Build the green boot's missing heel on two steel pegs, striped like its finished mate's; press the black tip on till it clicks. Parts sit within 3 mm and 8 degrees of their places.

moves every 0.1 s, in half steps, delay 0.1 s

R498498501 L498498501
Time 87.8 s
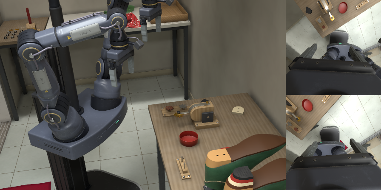C530 R471652545500600500451500413110e395609536 L500634608500600500451500413110e462609668

B501500504
B503500514
B506501528
L498500501 B509502542
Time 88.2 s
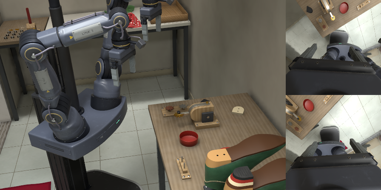C530 R475652547500600500455500411110e399609535 L501634611500600500455500411110e461609669

R499500503 B511502554
B513502562
B514502568
B515503572
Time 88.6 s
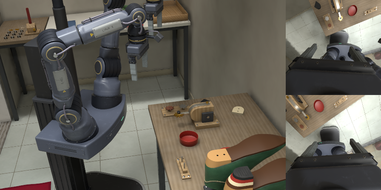C530 R489652557500600500469500405110e413609533 L505634625500600500469500405110e457609675

B516503574
B515503570
B514503565
B512502557
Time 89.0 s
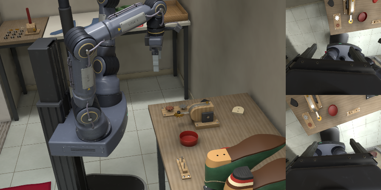C530 R508652577500600500493500400110e443609536 L507634647500600500493500400110e447609684

B510501547
B507501537
B504501522
B502500508
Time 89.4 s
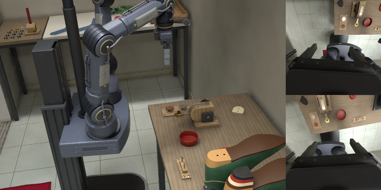C530 R514652587500600500504500400110e453609539 L506634656500600500504500400110e442609687

B501500502
B500500502
B501500503
B501500505
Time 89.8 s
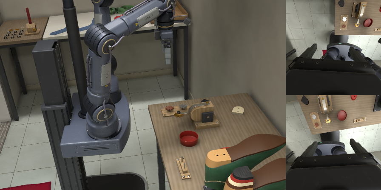C530 R514652588500600500505500400110e455609540 L505634657500600500505500400110e441609687

B501500507
B502500508
B502501509
B502501511
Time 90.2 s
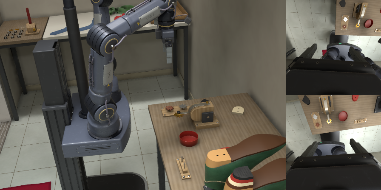C530 R516652591500600500508500400110e458609541 L505634659500600500508500400110e440609688

B503500512
B503500513
B503500514
B503500515
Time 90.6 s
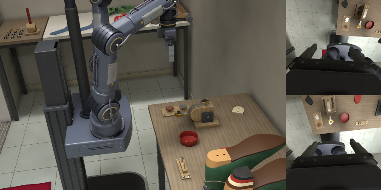C530 R518652595500600500512500401110e462609543 L505634663500600500512500401110e439609689

B503501516
B503501516
B504501516
B504500517
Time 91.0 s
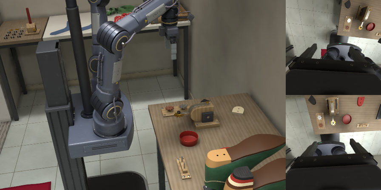C530 R519652599500600500516500401110e465609544 L503634667500600500516500401110e437609690

B504500517
B503500518
B503501518
B504501517
